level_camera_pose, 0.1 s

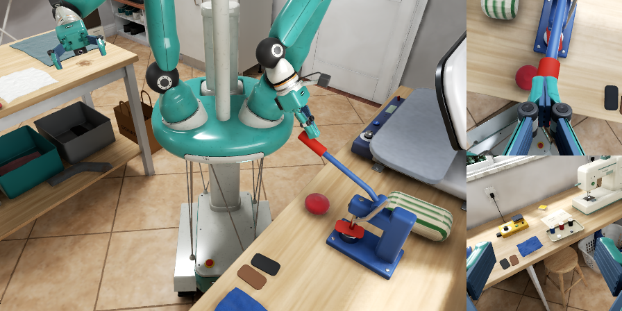R -369 359 791, 42 17 -89, -90 15 -40, 96. L 208 540 736, 51 81 -29, -50 0 -87, 0. Camera 858, 0 64 77, 100 0 0
R408590448542517411410515460096 L552635434551581471450500413000

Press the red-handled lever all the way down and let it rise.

L550642436550582471450500413000
